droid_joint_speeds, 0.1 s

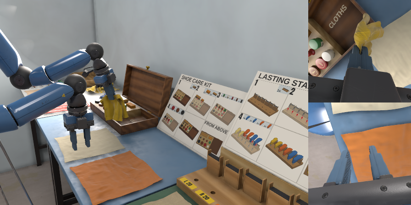R joints -7 -12 120 0 -107 98, 351 -183 100, 0 -1 -100, 100 -1 0, 37. L joints -22 20 95 -8 -99 -39, 577 43 187, 31 2 -95, -81 -52 -27, 4. Torso joints 722. Base. Camera 105 -1068 548, 51 80 -31, 84 -54 0

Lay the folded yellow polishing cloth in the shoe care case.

[0.00, 0.00, 0.00, 0.00, 0.00, 0.00, 0.61, 0.11, 0.00, -0.06, -0.08, 0.34, -0.69, 1.00, 0.000, 0.000, 0.000, 0.00]
